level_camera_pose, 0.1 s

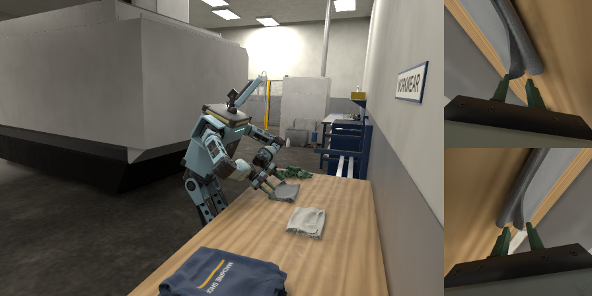R 313 599 1620, 76 55 -33, 64 -58 50, 34. L 432 597 1871, 78 53 -33, -7 59 80, 34. Base. Camera 1449, 0 20 98, 100 -2 0
R578650655576555467564442550034 L608649718578553467493559580034 B500500500

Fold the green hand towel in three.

R577647655574558467566443549036 L606647719576556467492559581036
